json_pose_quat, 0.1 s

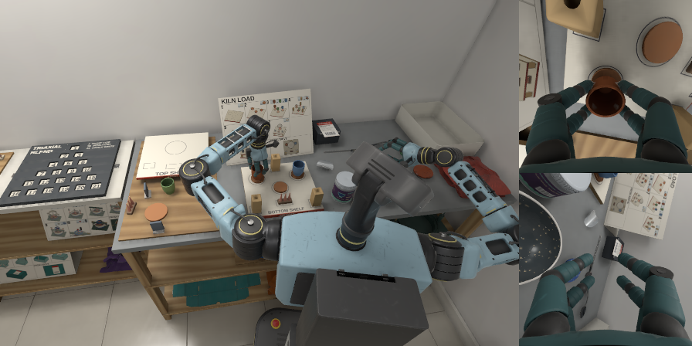R 563 -231 185, 57 65 -50, 33 37 87, 32, tips 18 -24 131, 19 24 131, -19 25 131, -19 -24 131. L 521 266 73, 0 0 -100, -87 -50 0, 31, tips 19 24 130, 19 -24 131, -19 -23 131, -19 23 131. Base. Camera -321 182 918, 70 6 -72, 11 -99 2
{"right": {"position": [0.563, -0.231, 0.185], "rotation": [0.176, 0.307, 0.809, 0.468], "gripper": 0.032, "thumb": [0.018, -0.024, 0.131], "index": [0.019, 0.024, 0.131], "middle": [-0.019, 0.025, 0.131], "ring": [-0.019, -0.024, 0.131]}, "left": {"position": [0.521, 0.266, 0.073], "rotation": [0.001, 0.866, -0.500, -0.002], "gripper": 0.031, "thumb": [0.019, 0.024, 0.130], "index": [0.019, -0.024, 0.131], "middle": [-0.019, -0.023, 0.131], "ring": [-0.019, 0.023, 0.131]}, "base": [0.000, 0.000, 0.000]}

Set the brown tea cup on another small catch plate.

{"right": {"rotation": [0.177, 0.307, 0.810, 0.468]}, "left": {"position": [0.521, 0.267, 0.073], "gripper": 0.016, "thumb": [0.019, 0.020, 0.129], "index": [0.019, -0.017, 0.129], "middle": [-0.019, -0.016, 0.129], "ring": [-0.019, 0.016, 0.128]}}
